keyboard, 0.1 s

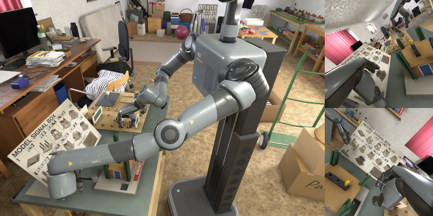R -177 635 764, -7 100 -2, -99 -6 13, 25, tips 16 26 123, 25 67 124, 6 68 125, -13 40 67. L -332 674 493, -10 96 25, 34 27 -90, 96, tips 17 13 122, 29 -106 123, 6 -107 125, -18 -107 121. Base. Camera 829, 1 57 82, 100 -1 0

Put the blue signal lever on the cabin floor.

R> d2 f5 w22
